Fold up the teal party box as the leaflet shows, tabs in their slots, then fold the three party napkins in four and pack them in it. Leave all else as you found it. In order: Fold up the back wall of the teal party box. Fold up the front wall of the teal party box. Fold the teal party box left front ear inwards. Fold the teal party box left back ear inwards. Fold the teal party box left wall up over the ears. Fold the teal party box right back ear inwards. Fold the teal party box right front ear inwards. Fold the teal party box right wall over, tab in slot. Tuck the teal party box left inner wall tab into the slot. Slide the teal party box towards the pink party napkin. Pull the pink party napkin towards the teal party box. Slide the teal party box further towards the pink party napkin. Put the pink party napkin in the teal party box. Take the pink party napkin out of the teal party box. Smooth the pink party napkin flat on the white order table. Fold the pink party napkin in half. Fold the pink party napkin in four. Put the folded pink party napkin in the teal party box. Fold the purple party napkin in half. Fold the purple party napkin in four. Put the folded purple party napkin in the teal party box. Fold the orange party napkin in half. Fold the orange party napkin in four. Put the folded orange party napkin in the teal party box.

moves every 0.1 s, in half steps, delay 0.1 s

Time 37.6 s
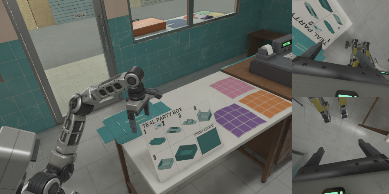C533 R425672339500600500536500593110e398629273 L479642428500600500464500407110e416621438

B541503582
B539503580
B538503577
B537503574
B535503571
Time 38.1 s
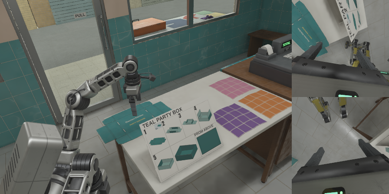C533 R447672355500600500507500600110e441629284 L473642457500600500493500400110e410621447

B533502567
B530502562
B528501557
B526501552
B523501546
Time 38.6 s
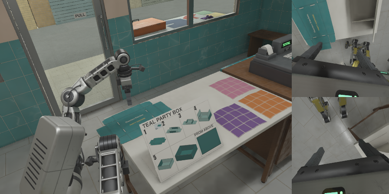C533 R460672371500600500484500599110e471629301 L462642476500600500516500401110e402621453

L501500498 B519501539
B516500532
L501498498 B513500526
R501500498 B510500520
B506500512
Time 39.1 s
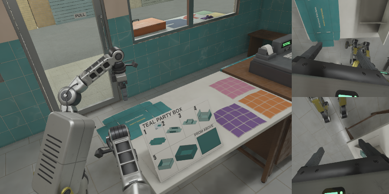C533 R466672380500600500473500596110e484629312 L455642485500600500528500404110e399621455

L500500500 B502500505
R500500497
hold
hold
hold
R521502506507508511500
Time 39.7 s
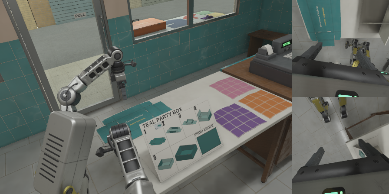C533 R466672381500600500472500596110e485629312 L454642485500600500528500404110e399621455

R542502515513514523500
R553502516515518527500
R552502518515518527500
R551502516516518525500
R551502516516518525500
